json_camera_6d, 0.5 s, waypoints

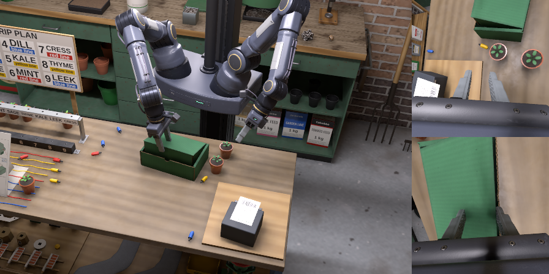R -159 25 1844, 18 76 63, -37 64 -67, 52. L 127 2 1769, -54 77 35, 19 -29 94, 30. Base. Camera 2160, 4 -76 -65
{"right": {"position": [-0.159, 0.025, 1.844], "rotation": [0.914, 0.111, -0.390, -0.366, 0.643, -0.673], "gripper": 0.052}, "left": {"position": [0.127, 0.002, 1.769], "rotation": [-0.821, -0.571, -0.010, 0.191, -0.291, 0.938], "gripper": 0.030}, "base": [0.000, 0.000, 0.000]}

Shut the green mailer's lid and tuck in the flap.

{"right": {"position": [-0.164, 0.038, 1.839], "rotation": [0.919, 0.104, -0.379, -0.364, 0.590, -0.721], "gripper": 0.078}, "left": {"position": [0.142, 0.050, 1.724], "rotation": [-0.928, -0.350, 0.126, 0.150, -0.041, 0.988], "gripper": 0.030}, "base": [0.000, 0.000, 0.000]}
